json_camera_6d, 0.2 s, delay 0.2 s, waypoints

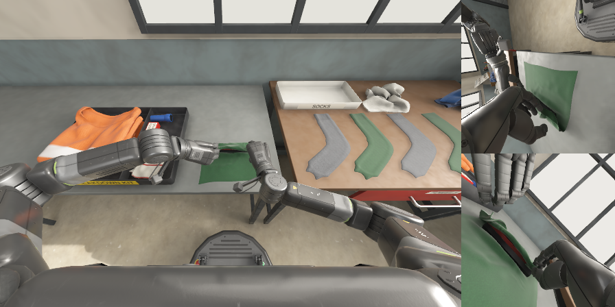R 85 -10 646, 0 -9 100, -24 -97 -8, 0, tips 18 46 122, 22 57 127, 8 53 126, -13 47 122, -27 49 110. L -99 -7 588, -1 -22 97, -91 -39 -10, 26, tips 15 -26 125, 21 -68 125, 4 -67 125, -13 -67 122, -28 -70 109. Base. Head 0 52. Camera 560, 0 -57 -82
{"right": {"position": [0.085, -0.010, 0.646], "rotation": [-0.970, 0.241, 0.020, -0.242, -0.967, -0.083], "gripper": 0.000, "thumb": [0.018, 0.046, 0.122], "index": [0.022, 0.057, 0.127], "middle": [0.008, 0.053, 0.126], "ring": [-0.013, 0.047, 0.122], "little": [-0.027, 0.049, 0.110]}, "left": {"position": [-0.099, -0.007, 0.588], "rotation": [-0.404, 0.893, 0.199, -0.915, -0.391, -0.102], "gripper": 0.026, "thumb": [0.015, -0.026, 0.125], "index": [0.021, -0.068, 0.125], "middle": [0.004, -0.067, 0.125], "ring": [-0.013, -0.067, 0.122], "little": [-0.028, -0.070, 0.109]}, "base": [0.000, 0.000, 0.000], "head": [0.002, 0.908]}

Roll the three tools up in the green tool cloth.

{"right": {"position": [0.085, -0.011, 0.645], "rotation": [-0.970, 0.241, 0.020, -0.241, -0.967, -0.083], "gripper": 0.000, "thumb": [0.022, 0.081, 0.099], "index": [0.019, 0.028, 0.112], "middle": [0.005, 0.040, 0.118], "ring": [-0.013, 0.047, 0.122], "little": [-0.028, 0.050, 0.110]}, "left": {"position": [-0.099, -0.008, 0.584], "rotation": [-0.352, 0.921, 0.166, -0.936, -0.345, -0.071], "gripper": 0.026, "thumb": [0.015, -0.027, 0.125], "index": [0.021, -0.068, 0.125], "middle": [0.004, -0.067, 0.125], "ring": [-0.013, -0.068, 0.122], "little": [-0.027, -0.070, 0.110]}, "base": [0.000, 0.000, -0.001], "head": [0.001, 0.908]}
